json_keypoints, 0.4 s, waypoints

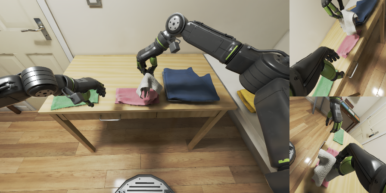R 538 -3 1003, 0 1 -100, 2 100 1, 4, tips 15 28 124, 21 48 125, 3 48 125, -13 47 122, -28 49 109. L 434 209 946, 8 0 -100, -86 50 -7, 48, tips 15 -15 124, 21 -78 125, 4 -78 125, -13 -79 122, -27 -81 109. Base. Head 0 49. Camera 101 2 1346, 66 0 -75, 0 -100 0
{"right": {"points": [538.2, -4.2, 1123.0, 538.0, -15.3, 1002.9, 538.5, 9.0, 1003.1], "thumb": [15.5, 28.4, 123.8], "index": [21.4, 47.5, 124.7], "middle": [3.5, 48.0, 125.4], "ring": [-12.9, 47.2, 121.6], "little": [-28.0, 49.4, 108.8]}, "left": {"points": [424.2, 209.7, 1065.7, 404.4, 226.5, 943.7, 463.0, 192.2, 948.4], "thumb": [15.0, -15.2, 124.3], "index": [20.9, -78.3, 125.4], "middle": [3.7, -78.3, 125.5], "ring": [-12.6, -79.2, 121.5], "little": [-27.4, -81.3, 109.4]}, "base": [0.0, 0.0, 0.000], "head": [0.001, 0.852]}

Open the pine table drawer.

{"right": {"points": [538.3, -4.1, 1123.0, 538.2, -13.0, 1002.9, 538.6, 7.0, 1003.1], "thumb": [19.2, 63.4, 109.3], "index": [18.1, 27.9, 114.4], "middle": [5.4, 37.5, 119.3], "ring": [-12.9, 47.7, 121.6], "little": [-27.8, 49.2, 108.7]}, "left": {"points": [424.4, 209.7, 1065.6, 404.6, 226.6, 943.6, 463.2, 192.3, 948.4], "thumb": [14.9, -15.2, 124.1], "index": [21.0, -78.7, 125.3], "middle": [3.7, -78.8, 125.3], "ring": [-12.6, -79.3, 121.5], "little": [-27.3, -80.4, 109.6]}, "base": [0.2, 0.2, 0.000], "head": [0.000, 0.852]}
